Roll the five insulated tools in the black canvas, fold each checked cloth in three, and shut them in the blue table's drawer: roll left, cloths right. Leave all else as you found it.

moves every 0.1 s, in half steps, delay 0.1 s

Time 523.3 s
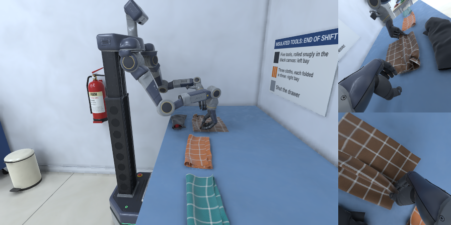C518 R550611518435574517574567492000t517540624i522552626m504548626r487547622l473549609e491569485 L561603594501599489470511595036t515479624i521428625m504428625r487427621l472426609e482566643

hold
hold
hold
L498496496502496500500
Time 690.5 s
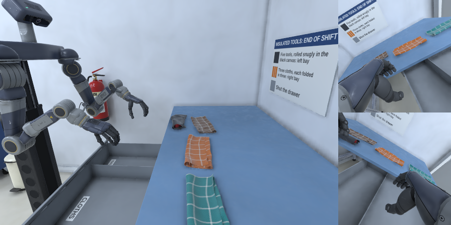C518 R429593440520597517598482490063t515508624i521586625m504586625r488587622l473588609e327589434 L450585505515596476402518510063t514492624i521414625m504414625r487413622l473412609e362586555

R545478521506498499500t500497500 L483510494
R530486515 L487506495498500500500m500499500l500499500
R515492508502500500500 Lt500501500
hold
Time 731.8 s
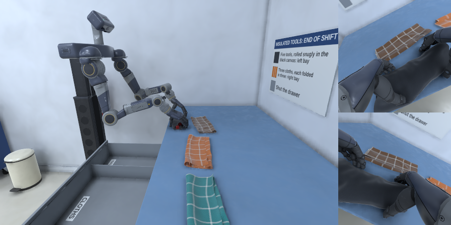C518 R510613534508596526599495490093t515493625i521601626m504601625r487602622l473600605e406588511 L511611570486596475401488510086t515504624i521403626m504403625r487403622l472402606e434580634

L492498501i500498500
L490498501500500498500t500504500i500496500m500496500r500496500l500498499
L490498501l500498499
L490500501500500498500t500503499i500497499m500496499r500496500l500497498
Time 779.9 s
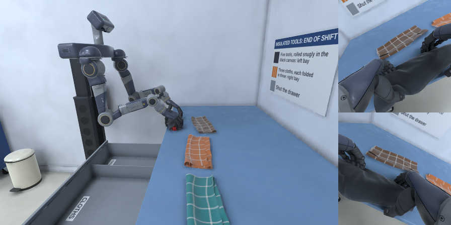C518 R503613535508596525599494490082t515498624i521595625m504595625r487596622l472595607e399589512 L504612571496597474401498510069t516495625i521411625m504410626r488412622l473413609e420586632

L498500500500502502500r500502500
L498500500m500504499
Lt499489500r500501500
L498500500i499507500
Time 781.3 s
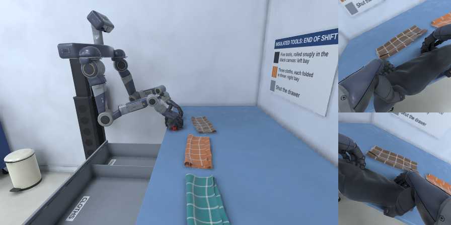C518 R503613535508596525599494490082t515498624i521595625m504595625r487596622l472595607e399589512 L505612571495597474401497511069t516496625i521412625m504411625r487412622l473415609e421585633

L502500500500500500500
L502500500
Ll500501500
L502500500
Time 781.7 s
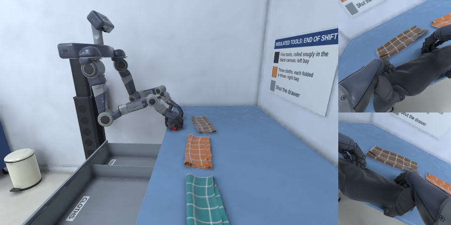C518 R503613535508596525599494490082t515498624i521595625m504595625r487596622l472595607e399589512 L505612570495597474401498511069t516496625i521413625m504412625r487412622l473415609e422585633

L502500500500500500500
L502500500500500498500
L500502500500500496500
L500502500
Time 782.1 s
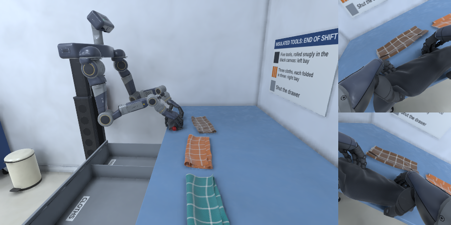C518 R503613535508596525599494490082t515498624i521595625m504595625r487596622l472595607e399589512 L506612570496596474401499511068t516496625i521413625m504412626r487412622l473416609e422585633

L500500500500500496500
L502502500
L500502500500500496500i500507500
L500502500502500496500
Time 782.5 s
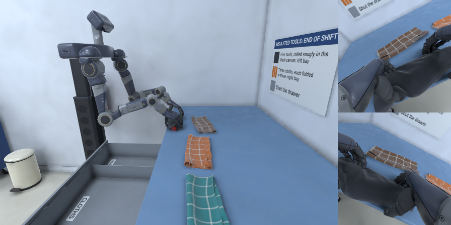C518 R503613535508596525599494490082t515498624i521595625m504595625r487596622l472595607e399589512 L507612570499596474401502511068t516496625i521414625m504412626r487412622l473416609e420586632

L500502500500500496500
L502502500500500496500
hold
L500502500500498498500m500504499
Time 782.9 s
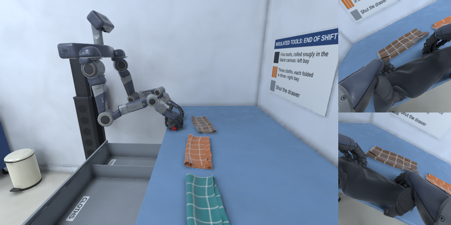C518 R503613535508596525599494490082t515498624i521595625m504595625r487596622l472595607e399589512 L507613570502596474401505511068t515496625i521414625m504412626r487412622l473416609e419586632

hold
L500502500500500498500
Lt500486500
hold
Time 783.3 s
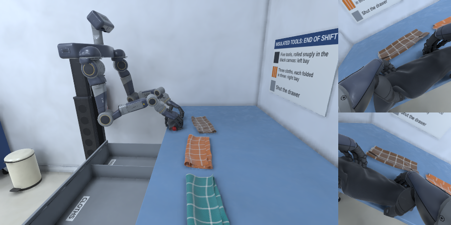C518 R503613535508596525599494490082t515498624i521595625m504595625r487596622l472595607e399589512 L507613570504596473401507510068t515496625i521414625m504412625r487412622l473416609e418586632

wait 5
L498500500500500502500
hold
Lr500501500
hold
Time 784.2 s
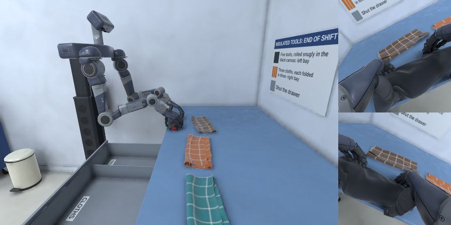C518 R503613535508596525599494490082t515498624i521595625m504595625r487596622l472595607e399589512 L507613570503596473401506510068t515496625i521414625m504412625r487412622l473416609e418586632

hold
L498500500500500502500
L496500500
hold
hold
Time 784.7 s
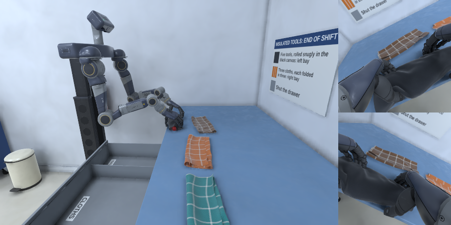C518 R503613535508596525599494490082t515498624i521595625m504595625r487596622l472595607e399589512 L507613570503596473401506511068t515496625i521414625m504412625r487411622l473416609e418586632

L496500500500500502500t500487500i499506500l500499500
Lt500492500i499503500m500502500r500501500l500497500
L496500500t500499500i500497500m500499500r500498500l500494499
L494500501t500501499i500496500m500498500l500493499
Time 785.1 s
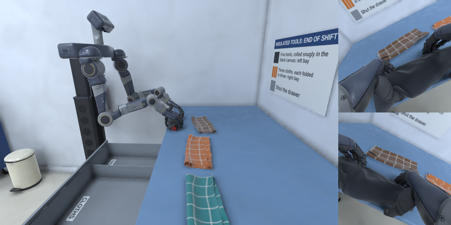C518 R503613535508596525599494490082t515498624i521595625m504595625r487596622l472595607e399589512 L507613570502596473401505511068t515495625i521413625m504411625r487411622l473414609e418586632

L494500501500500502500t500504499i500493500m501496500r500496500l500493498
Lt500505500m501496500
L496498500t500505500i500496500m500496500r500496500l500496499
hold
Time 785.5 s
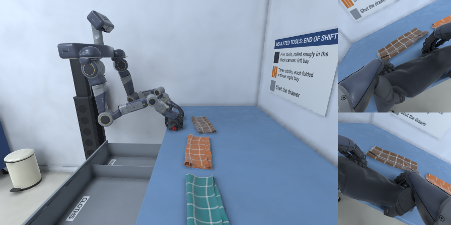C518 R503613535508596525599494490082t515498624i521595625m504595625r487596622l472595607e399589512 L506613571501596473401504511078t515500624i521406625m504407625r487407622l472406607e418586632

L496496500500500502500t500503500i500497500m500497500r500496500l500497499
hold
L494498501500500504500t500504500i500496500m500496500r500496500l500496498
L492498501
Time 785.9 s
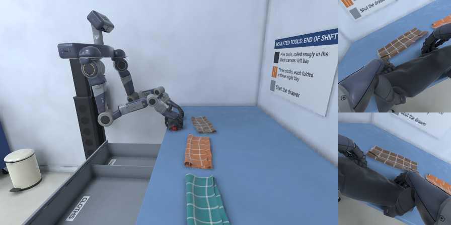C518 R503613535508596525599494490082t515498624i521595625m504595625r487596622l472595607e399589512 L506613571500596474401503511086t515504624i521403625m504403625r487402622l472402606e418586632

L494496501502500504500t500504500i500497500m500496500r500496500l500497499
L494496501502500504500i500498500
L496496500501500506500i500498500m500497500l500499499
L498496498499500512500
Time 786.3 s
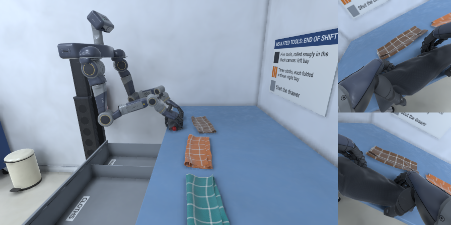C518 R503613535508596525599494490082t515498624i521595625m504595625r487596622l472595607e399589512 L504612571497597475401500511095t515508624i521399625m504399625r487398622l473400605e419586632

L500494500501500514500r500499500l499497499
L502490500501500514500
L502488500502500516500t500501500
L502490500502500516500
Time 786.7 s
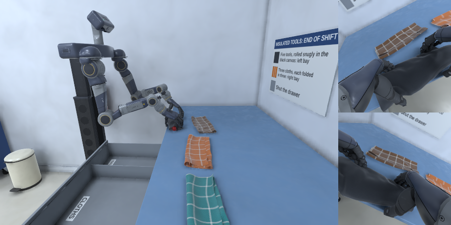C518 R503613535508596525599494490082t515498624i521595625m504595625r487596622l472595607e399589512 L505611571487596475401489510096t515508624i521398625m504398625r487397622l472398604e426584633

L502490500502500516500i500499500m500499500r500499500
L502490500502500516500
L502492500501500514500t500499500i500501500m500501500r500501500l500501501
L502494500501500510500
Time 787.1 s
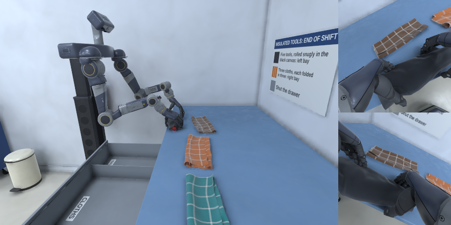C518 R503613535508596525599494490082t515498624i521595625m504595625r487596622l472595607e399589512 L505609571475594476403477510096t515509624i521397625m504397625r487396622l472398604e434580634

L504496500501500508500t500497501i500501500m500501500r500506500l500504502
L504496500501500508500t500492502i500503501m500502500r500506500l500504502
L504496500501500508500t500498500i500502500m500501500
L506496499501500508500t500496501i500503501
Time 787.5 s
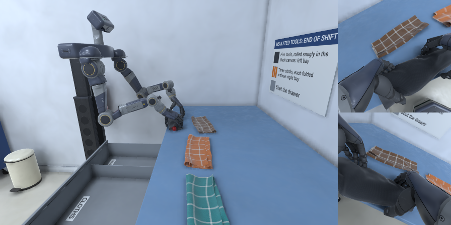C518 R503613535508596525599494490082t515498624i521595625m504595625r487596622l472595607e399589512 L506608570468592477405470510089t515504625i521400626m504399625r487402622l472403606e439577633

L506498499501500506500t500501499i500502500m500504500
L506498499501500506500i500501500m500501500r500502500l500501500
L504500500t500496500i500502500m500501500
L502500500500500502500t500500499
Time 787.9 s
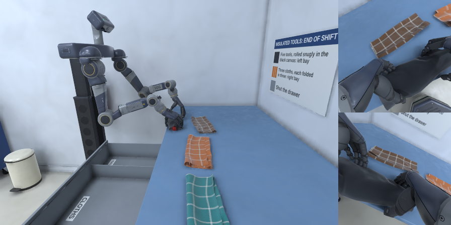C518 R503613535508596525599494490082t515498624i521595625m504595625r487596622l472595607e399589512 L507608570464590478407465510087t515503625i521402626m504401625r487404622l473406607e442575633

L500498500500500502500t500497500m500503500r500502500l500499500
Lt500500499i500501499r500500499l499496498
Lt500497500i500500499m500501500r500502500l499498499
L498500500t500491501i500503500m500502500r500502500l500501500
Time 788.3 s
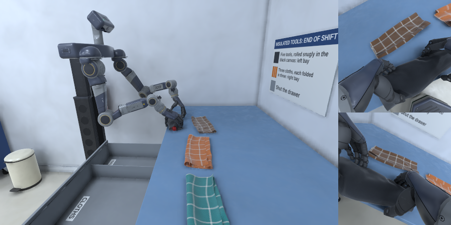C518 R503613535508596525599494490082t515498624i521595625m504595625r487596622l472595607e399589512 L508608570463590478407464510082t515500624i521405626m504403625r487406621l472406607e443574632

Lt500501500i500501500r500499500l500499500
hold
hold
hold
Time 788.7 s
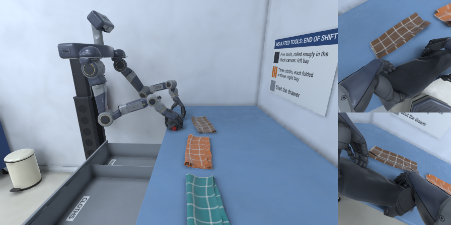C518 R503613535508596525599494490082t515498624i521595625m504595625r487596622l472595607e399589512 L508608570463590478407464510080t515500625i521406625m504405625r487405621l472404607e443574632

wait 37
L498500500500500498500
L496500500499500494500
L496502500499500492500m500501500
L496502500499500492500
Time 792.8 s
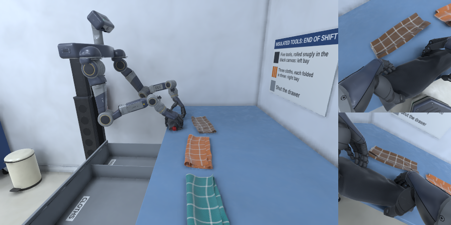C518 R503613535508596525599494490082t515498624i521595625m504595625r487596622l472595607e399589512 L508608570464591478407466510081t515501624i521405625m504405625r487405621l472404607e442575632

L496504500499500490500
L496504498499500488500
L496502500499500490500t500498500i500501500r500503500l500503501e487508507
L496502500499500490500t500499500r500501500l500501500e487506507
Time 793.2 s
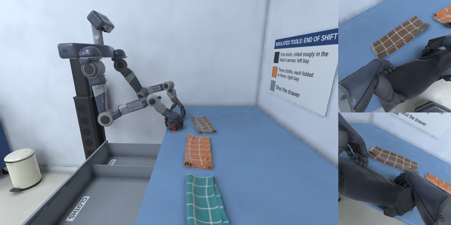C518 R503613535508596525599494490082t515498624i521595625m504595625r487596622l472595607e399589512 L507609570471593477404473510080t515501624i521405625m504406625r487405621l472404607e438578633

L496504500499500490500l500499500
L496504500499500490500l500499500
L496502500499500490500
L496502498499500490500l501500500
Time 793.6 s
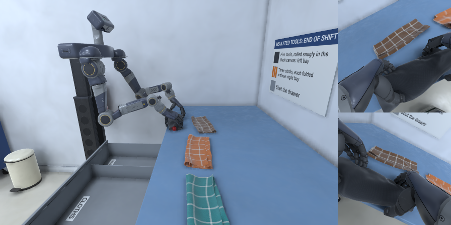C518 R503613535508596525599494490082t515498624i521595625m504595625r487596622l472595607e399589512 L507610570478595476403480510079t515500624i521406625m504406625r487406621l472405607e435579634

L496504500499500488500l500499500
L496504500499500488500
L496502500499500490500
L496502500499500492500
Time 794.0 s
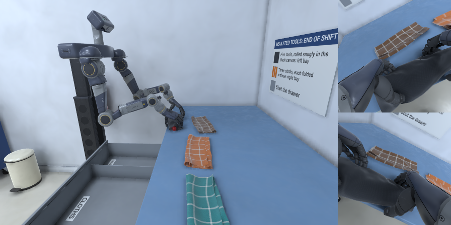C518 R503613535508596525599494490082t515498624i521595625m504595625r487596622l472595607e399589512 L507611570486596475401488510079t515500624i521406625m504406625r487406621l473405607e429582634

L496502500499500492500
L498502500499500494500
hold
L498500500500500498500
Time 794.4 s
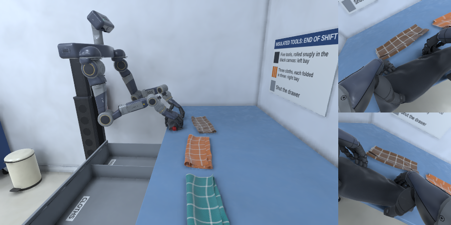C518 R503613535508596525599494490082t515498624i521595625m504595625r487596622l472595607e399589512 L507612570491596475401494511079t515500624i521406625m504406625r487406621l473406607e426584633

hold
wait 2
Lm500501500l500499500
L498500500500500498500
L498500500500500496500
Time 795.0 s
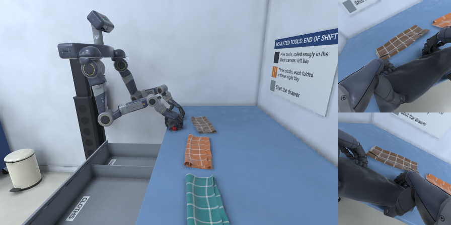C518 R503613535508596525599494490082t515498624i521595625m504595625r487596622l472595607e399589512 L507612570492596475401495511079t515500624i521406625m504406625r487406621l473406607e425584633

L496500500500500496500
L496502500499500494500
L498502498499500494500
L498502498499500494500
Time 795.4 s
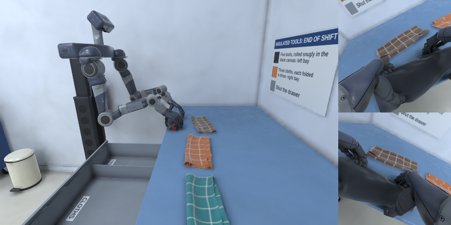C518 R503613535508596525599494490082t515498624i521595625m504595625r487596622l472595607e399589512 L507612571495596474401498510079t515500624i521406625m504407625r487406621l473405607e423585633

L496502500499500494500
L496504500499500494500
L498502500499500494500
hold
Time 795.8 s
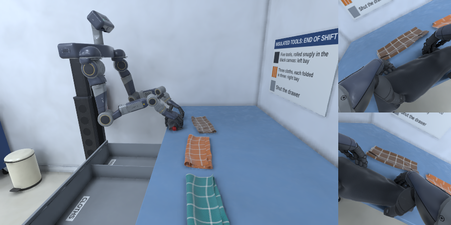C518 R503613535508596525599494490082t515498624i521595625m504595625r487596622l472595607e399589512 L507613570499596474401502511079t515500624i521406625m504407625r487406621l473405607e420586632

L498502500500500498500
hold
hold
hold
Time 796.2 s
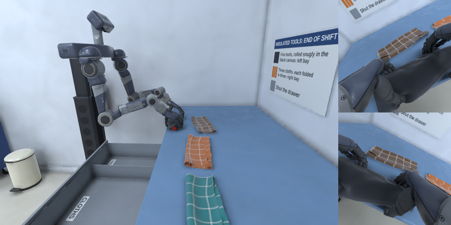C518 R503613535508596525599494490082t515498624i521595625m504595625r487596622l472595607e399589512 L507613570501596474401504511079t515500624i521406625m504407625r487406621l473405607e419586632

Lt499499500
R496500500 L496500500500500498500m500499500r500499500
L494500501
R494500501 L492500501500500498500t499500500i500499500m500499500r500499500l500499500
R492500501500500498500 L492500501m500499500
R492500501r500501500 L492500501500500496500t499502500i500498500m500499500r500498500l500499499
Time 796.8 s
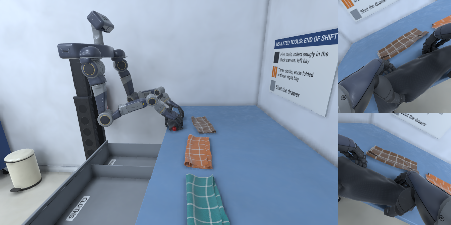C518 R502613535508596525599494490082t515498624i521595625m504595625r487596622l472595607e398589512 L506613570502596473401505510079t515500624i521406625m504406625r487405621l472404607e417587631

R492500501500500498500 L492502501m500499500
R492500501500500498500 L492502501500500498500t499502500
R494500501500500496500 L492500501500500496500
R494502501499500494500r500499500 L492500501499500492500
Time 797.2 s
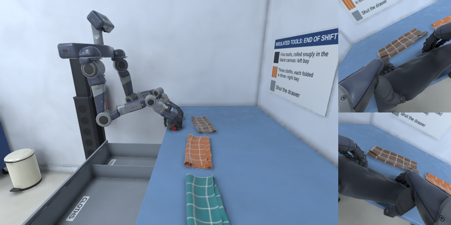C518 R501614535510596525599493490082t515498624i521595625m504595625r487596622l472595607e396589512 L505614571504596473401507510083t515502624i521404625m504404625r487404621l473407608e414587630

R492502501499500492500 L494502501499500492500t500499500
R492502501499500492500t500501500i500499500m500499500 L494502501499500494500t501498500i500501500r500503500l499499500
R494502501499500492500 L492504501499500494500t501499500m500501500r500501500l499497499
R494502501499500492500r500499500l500501500 L494504499499500492500m500502500
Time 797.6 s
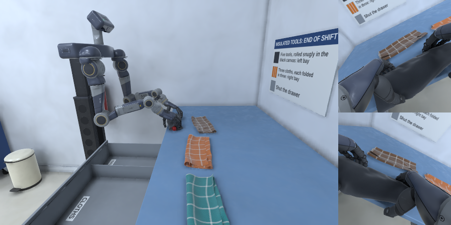C518 R500614536515596525599488490082t515498624i521595625m504595625r487596622l472595607e392590513 L504614571509596473401512510083t515501624i521404625m504404625r487404621l473407608e409588628

R494504501499500494500 L494504501499500492500
R494502501499500494500t500501500i500499500m500499500r500499500l500499500 L494502501499500492500i500501500m500502500
R494502501499500492500r500499500 L494502501499500494500r500501500
R494502501499500492500t500502500r500497500 L494502501499500494500t500498500r500504500l500503501
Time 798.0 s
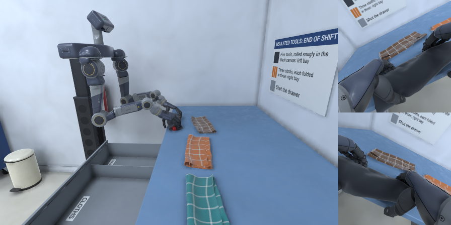C518 R499615536519595524598483490080t515499624i521594625m504594625r487595622l472596607e388590513 L503615571514595472402518510081t515501624i521405625m504405625r487405621l472404607e403589625

R494500501499500494500t500507500i500498500m500498500r500494500l500495502 L494500501499500494500t500494501i500503501m500502501r500506500l500505502
R494500501500500496500t500503500i500497500m500497500r500497500l500498501 L494500501500498496500t500489501i500506501m500503500
R496500500500500496500t500505500i500497500r500495500l500495502 L494502501500500496500t500486501i500508501m500504500r500504500l500503501
R496500500500500496500t499500500i500497500m500497500r500499500l500500501 L494502501500500496500
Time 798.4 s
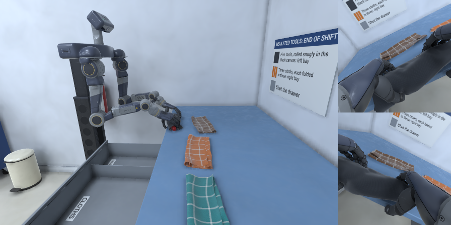C518 R498615536524594524597478490073t516504624i521592625m504592625r487590622l473592608e385590513 L502615571518594472403521510074t516496625i521407626m504407625r487409621l472408608e399590623

R494500501500500496500l500499500 L496500500500500496500t500489500i500506500m500503500r500503500
R494500501500500496500t500501500i500499500m500500501r500499500l500499500 L496500500l500501500
R494502501500500496500t500501500i500499500m500498500r500499500 L496500502500500496500i500506500r500503500
R496500500500500496500t500502500i500497500m500497500l499501500 L496502502t500490499i500506500m500503500r500504500l500502500
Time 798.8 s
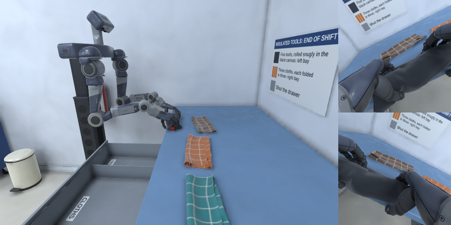C518 R498615536527594523596475490070t515505624i521589625m504590625r487589622l473588609e383589514 L502615571520594472403524510068t516493625i521410626m504410625r487410621l472410609e396590621

R494500501500500496500t500505500m500498499r500495500l499499499 L496502500500500496500i500506500
Rt500502500i500498500m500498500r500498500l499501499 L496500500t499489499i500507500m500504500r500505500l500502500
R496500500500500496500 L496500500500500498500i500508500m500504500r500506500l500503500
R496500500i500499500m500498500 L496500500500500498500m500504500
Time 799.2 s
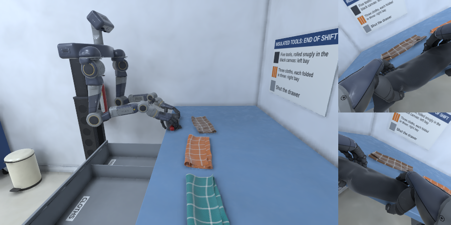C518 R497616536529593523596472490063t515509624i521587625m504587625r487585622l473586609e381589514 L501615571523593471404527510065t517491625i521410626m504411625r487412621l472412609e393589619

R496500500500500498500m500499500 L496500500500500498500t499491500r500503500l500503501
Lt499492500i500506500r500502500
Lt499495500i500505500
Lt499496500i500504500m500502500r500501500l500502500
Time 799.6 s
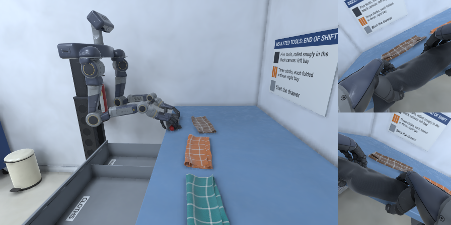C518 R497616536531592523595471490063t515508624i521586625m504586625r487586622l472588609e380589514 L501615571525593472405529510065t517491625i521411625m504412625r487412621l473414609e392589618

Lt499497500
L496502500t499498500i500503500
Lt499499500m500501500
Li500502500
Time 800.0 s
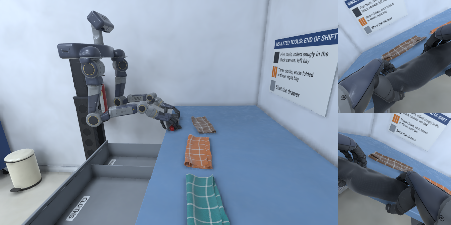C518 R497616536531592523595471490063t515508624i521586625m504586625r487586622l472588609e380589514 L501615571525593471405529510065t517492624i521411625m504412625r487412621l473415609e392589618

hold
hold
hold
hold
hold
